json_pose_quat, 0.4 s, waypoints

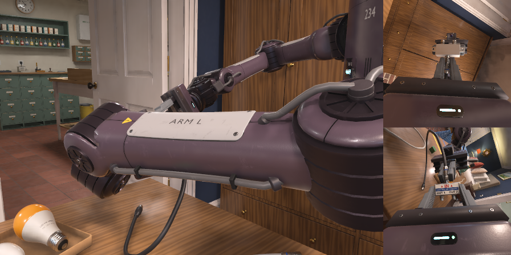R 534 -17 161, 34 90 -29, 49 9 86, 54. L 524 20 164, -25 -97 9, 36 -1 93, 11. Base. Camera 401 631 294, 11 -97 -20, -99 -11 1
{"right": {"position": [0.534, -0.017, 0.161], "rotation": [0.026, -0.314, -0.738, -0.597], "gripper": 0.054}, "left": {"position": [0.524, 0.020, 0.164], "rotation": [0.702, 0.675, 0.038, -0.222], "gripper": 0.011}, "base": [0.000, 0.000, 0.000]}

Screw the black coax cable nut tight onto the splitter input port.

{"right": {"position": [0.535, -0.016, 0.162], "rotation": [0.025, -0.314, -0.738, -0.596], "gripper": 0.040}, "left": {"position": [0.523, 0.020, 0.165], "rotation": [0.568, 0.807, -0.121, -0.106], "gripper": 0.008}}
